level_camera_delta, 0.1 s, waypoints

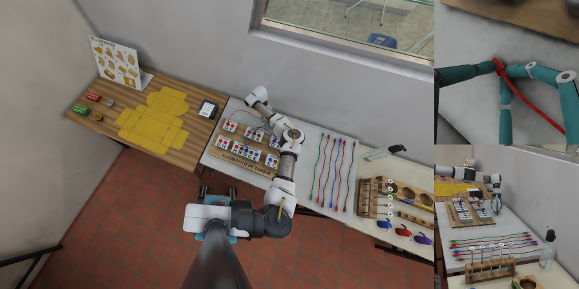R 399 988 525, 48 80 -35, -65 60 48, 9, tips 0 -21 201, 6 1 199, -5 1 199. Base. Camera 1005, 0 93 36, 100 0 0

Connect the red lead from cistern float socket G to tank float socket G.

R500501500496500494501t500502500i499505501m499506500 B500500500
